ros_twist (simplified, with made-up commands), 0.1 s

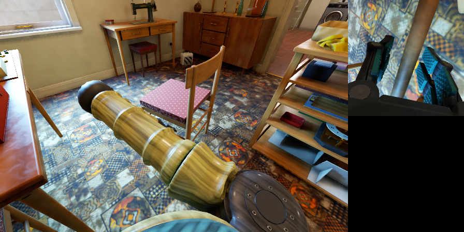R 667 -607 245, -1 -59 -81, -15 80 -58, 51. Base. Head -46 40. Camera 109 -61 1078, 53 -55 -64, -72 -70 0

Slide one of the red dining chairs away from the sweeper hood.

twist: {linear: {x: 0.001, y: 0.000, z: 0.004}, angular: {x: 0.06, y: 0.06, z: 0.00}}
gripper: {position: 0.011}
cmd_vel: {linear: {x: 0.000, y: 0.000}, angular: {z: 0.00}}
head: {pan: 0.00, tilt: 0.00}
